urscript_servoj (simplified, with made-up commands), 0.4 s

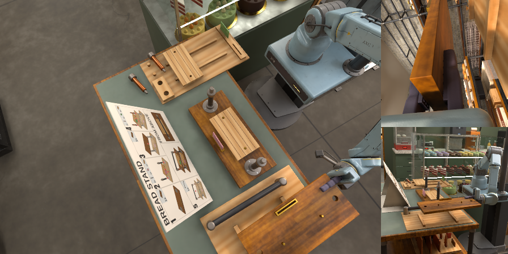R joints -74 56 -6 100 99 -92 -83, 436 498 95, 100 4 -1, -1 0 -100, 14. Torso joints 522. Base. Camera 799 329 853, -11 -30 -95, -87 49 -5
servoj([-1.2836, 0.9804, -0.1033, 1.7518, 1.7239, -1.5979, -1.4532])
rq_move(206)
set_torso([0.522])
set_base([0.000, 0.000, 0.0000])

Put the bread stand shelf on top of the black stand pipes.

servoj([-1.1606, 0.7860, -0.0922, 2.0156, 1.3691, -1.5758, -1.3254])
rq_move(255)
set_torso([0.523])
set_base([0.000, 0.000, -0.0001])
